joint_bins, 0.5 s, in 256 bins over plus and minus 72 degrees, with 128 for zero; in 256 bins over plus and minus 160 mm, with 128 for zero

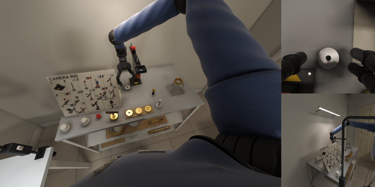R joints 109 12 -127 88 -66 43 71, 721 -29 82, -42 -1 -91, -1 100 0, 78, tips 0 -51 177, 15 50 178, -15 50 178. Torso joints 630. Base. Camera 132 -20 659, 60 -13 -79, -22 -98 0

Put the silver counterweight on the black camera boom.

126 128 128 127 128 127 128 115 128 132 128 128 124 128 128 124 128 130 128 128 128
